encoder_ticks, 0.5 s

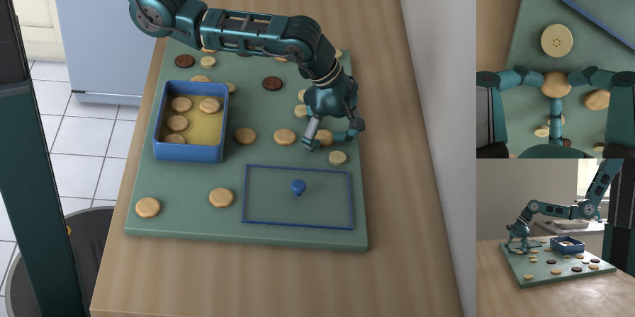R joints 39 17 81 11 -59 164, 453 -283 927, 0 0 -100, -90 43 0, 37, tips 0 -27 136, 23 14 137, -23 13 137. Torso joints 836. Base. Camera -48 -1098 1829, 26 65 -72, 94 -33 4
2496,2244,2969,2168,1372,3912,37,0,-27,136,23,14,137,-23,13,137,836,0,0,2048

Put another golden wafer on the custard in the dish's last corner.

2552,2147,3179,2192,1253,3883,22,0,-25,135,19,12,134,-19,11,134,836,0,0,2048
